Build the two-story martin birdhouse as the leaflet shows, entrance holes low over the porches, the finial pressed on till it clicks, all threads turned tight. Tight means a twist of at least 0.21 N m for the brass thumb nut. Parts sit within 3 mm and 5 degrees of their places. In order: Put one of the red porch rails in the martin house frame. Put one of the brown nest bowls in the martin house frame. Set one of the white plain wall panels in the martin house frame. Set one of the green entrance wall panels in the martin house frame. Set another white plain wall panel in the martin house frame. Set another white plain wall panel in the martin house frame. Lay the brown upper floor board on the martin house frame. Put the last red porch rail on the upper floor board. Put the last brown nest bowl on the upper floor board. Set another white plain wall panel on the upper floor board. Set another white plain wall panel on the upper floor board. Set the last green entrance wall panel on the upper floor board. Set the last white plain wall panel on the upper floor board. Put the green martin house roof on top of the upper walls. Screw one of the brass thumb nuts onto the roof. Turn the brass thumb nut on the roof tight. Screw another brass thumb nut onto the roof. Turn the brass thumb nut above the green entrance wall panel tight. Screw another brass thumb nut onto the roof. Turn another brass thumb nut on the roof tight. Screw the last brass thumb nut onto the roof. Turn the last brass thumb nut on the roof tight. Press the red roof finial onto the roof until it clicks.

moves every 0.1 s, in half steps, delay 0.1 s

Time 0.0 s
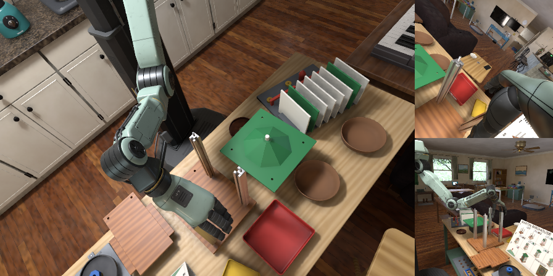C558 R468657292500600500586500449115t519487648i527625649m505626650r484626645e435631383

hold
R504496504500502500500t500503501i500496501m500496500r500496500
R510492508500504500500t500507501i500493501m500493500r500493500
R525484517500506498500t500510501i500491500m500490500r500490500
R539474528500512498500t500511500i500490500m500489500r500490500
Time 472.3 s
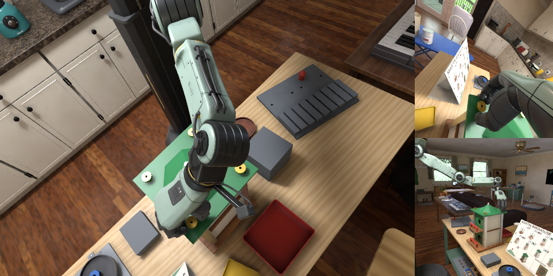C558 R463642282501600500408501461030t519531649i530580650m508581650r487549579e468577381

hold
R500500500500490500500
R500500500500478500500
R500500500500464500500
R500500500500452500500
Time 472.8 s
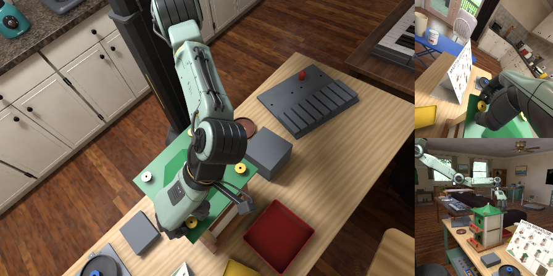C558 R463642282501600500413501451030t519531649i530580650m508581650r487549579e466584385

R498500500500444500500
R500500500498440500500
R500500500498436500500
R500500500500434500500
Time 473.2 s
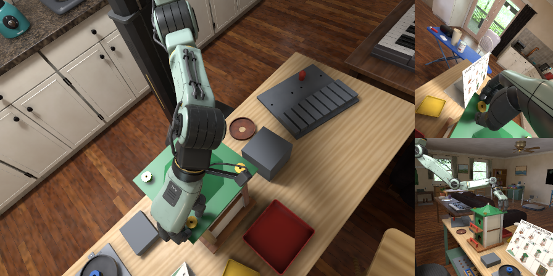C558 R463642282500600500442500418030t519531649i530580650m508581650r487549579e460595394

R500500500500436498500
R500500500500436498500
R500498500500442498500
R500500500500458498500
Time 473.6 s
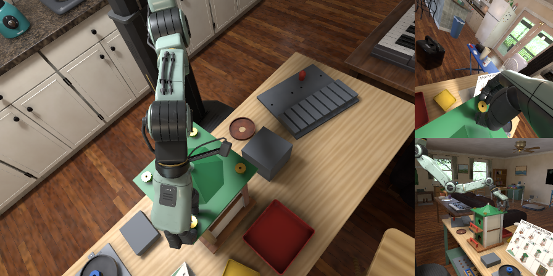C558 R463642282499600500488500401030t519531649i530580650m508581650r487549579e453599396

R500500500498474498500
R502500500500488498500
R500500500
hold
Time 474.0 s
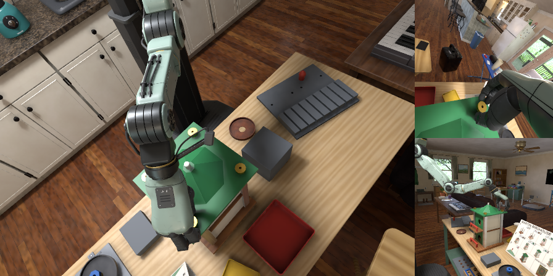C558 R463642282499600500505500400030t519531649i530580650m508581650r487549579e451599396

hold
hold
Rt500503500i500498500m500498500
R500500500t500507500i500495500m500494500
Rt500510500i500492500m500491500
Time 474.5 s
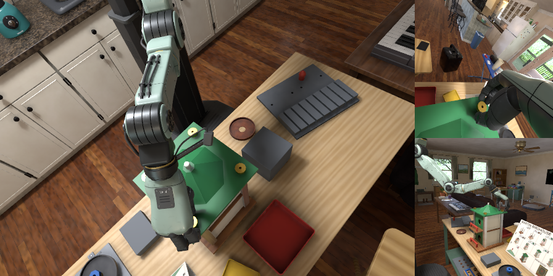C558 R463642282500600500505500400025t519534649i531578650m508579650r487549579e451599396

R500500500500504500500t500505500i500496500m500495500
R500500500500512500500t500499499i500496500m500501500
R500500500500520500500t501509497i500498499m500496498
R500500500500528500500t502524492i499491497m499489495r500500497
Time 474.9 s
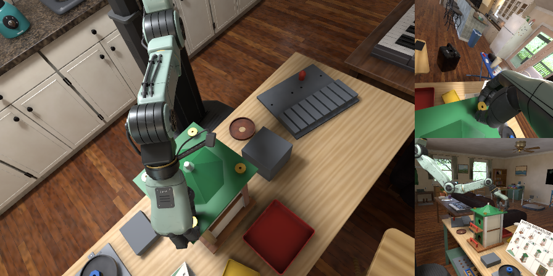C558 R463642282500600500496500400021t519535649i531574650m508576650r487549579e452599396

R500500500500534500500t503530490i498489496m499486494r500500496
R500498500500538500500t504530490i498488496
R498498498500540500500t506532488i497486495m499485494r500500497
R498500498500542502500t508535486i497485494m499483493r500500497
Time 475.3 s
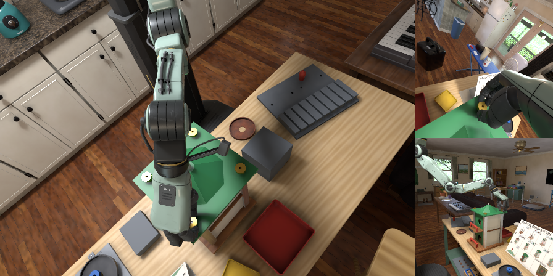C558 R464642282501600500469501405016t516539648i531573649m508575649r487549575e456598396

R498498500500542502500t510537485i496484494m499482492r500500497
R496498500500542502500r500501497
R496498500500540500500r500501497
R496498500500538500500
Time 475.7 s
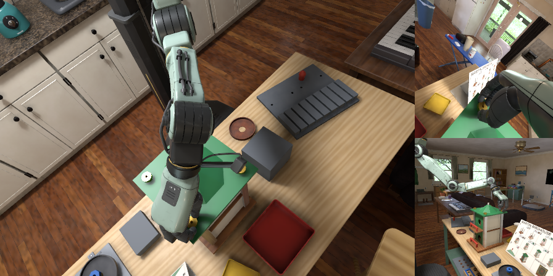C558 R464642282501600500441500419016t514539648i531572649m507575650r487549571e461594393

R496498502500534502500t513536485r500501497
R496498502502520502500
Rt516537485
R496498502500502500500t516537484r499502499
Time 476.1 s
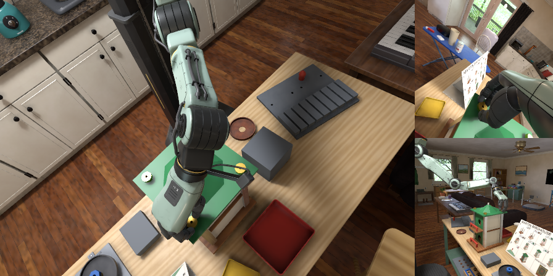C558 R464642282500600500430500429016t513539648i531573649m507574650r487550568e463591390

hold
Rt512529489i498487495m500487494r500501499
Rt503510498i499495499m500496499r501499500
Rt498500500i500499500m500501500
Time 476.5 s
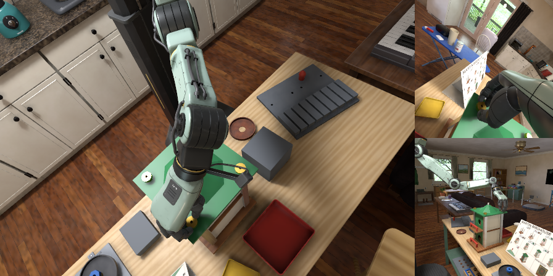C558 R463642282500600500430500429017t515538648i531574650m508573649r486552567e463591391

Rt499499500i499500500m500501500r500499501
Ri500501500m500502500
R500500502t500500499
Rt500499500i500503500m500503500
Rt502494500i500507500m500506500r500499503
Rt504494500i500508499m500505500r500499506
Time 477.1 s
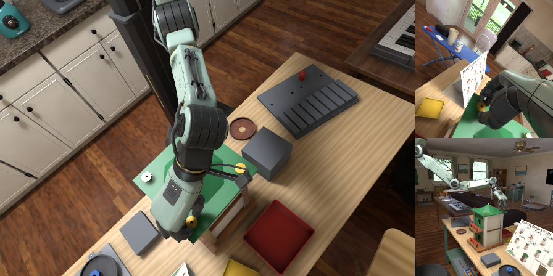C558 R463642282500600500429500429023t513535648i531576650m508577650r486551568e463591390

Rt505497500i500504500m500502500r500499506
Ri500499500r500499507
R500500500t502501500i500498500m501500500r500499505
Rt501501500i500499500r500499504
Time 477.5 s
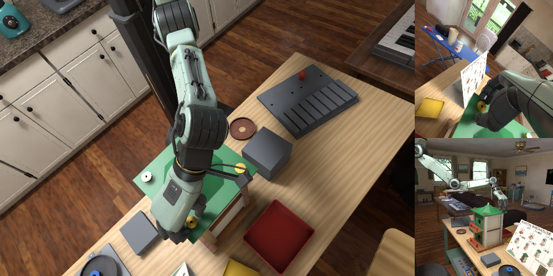C558 R463642282500600500429500429031t518531649i531581650m508580650r487549577e463591390

hold
hold
R500500500500490500500
R502500500500476500500
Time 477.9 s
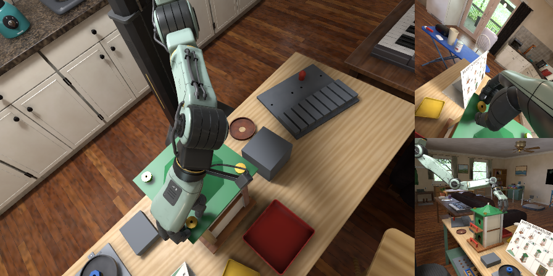C558 R463642282500600500432500427030t519531648i531581650m508581650r487548579e462592391

R500500500500458500500
R500500500500444500500
R500500500500452500500
R500500500500468498500
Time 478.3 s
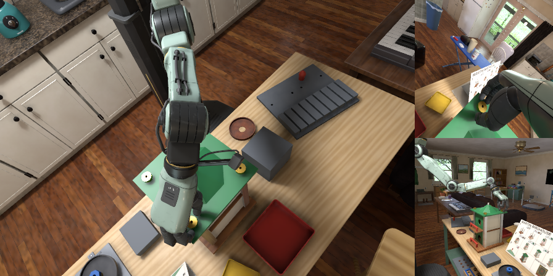C558 R463642282500600500460500408030t519531648i531581650m509581650r487548579e458597395

R502500500500484498500
hold
hold
hold
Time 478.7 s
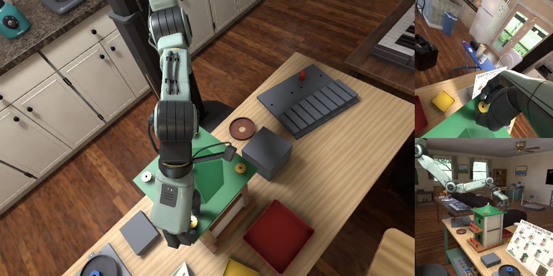C558 R464642282500600500467500406030t519531648i531581650m509581650r487548579e457598396

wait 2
R498500500t501501500i500499500m500498500
Rt501505500i500495500m500495500
R498500502t500508500i500492500m500492500
R498498502498504500500t500510500i500490500m500495500
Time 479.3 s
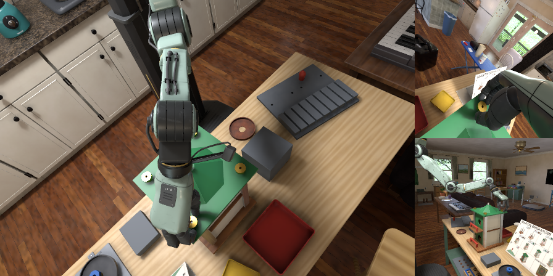C558 R463642282500600500467500406025t520534649i531578650m509578650r487548579e456598396

R500500500500512500500t500499500i500495500m499500500
R500500500500520502500t500506498i499497499m499496498
R500500500500528502500t502521492i498492496m499490495r500501497
R500500502500534500500t503528490i498489495m500487494r500500496
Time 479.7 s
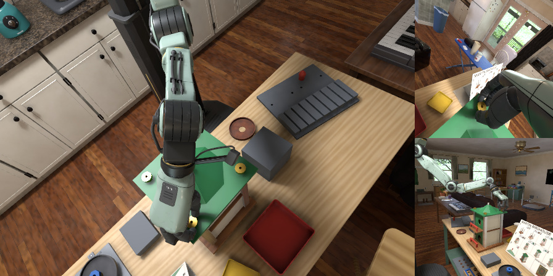C558 R463642282500600500456500410019t519536649i531574650m508574649r487548579e458597395

R500500502500538500500t504526491m500489496
R498498500500540500500t506527491i497487496m499487495r500500497
R498498500500542500500t508530489i497486495m499485494r500500497
R498498502500542500500t511534486i497484494m499483492r500500497
